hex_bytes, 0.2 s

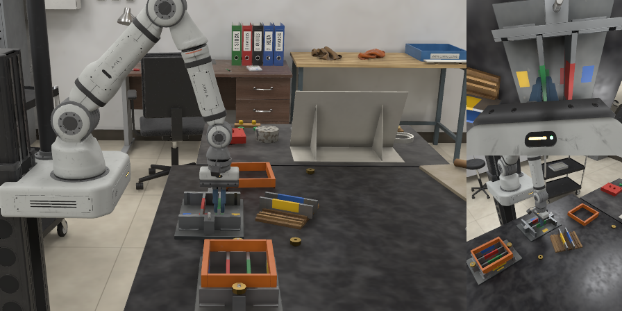R -37 681 1619, 0 100 0, -100 0 1, 8. Base. Camera 719, 0 31 95, 100 -1 0

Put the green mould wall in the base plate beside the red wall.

800800819800800800C88800800800
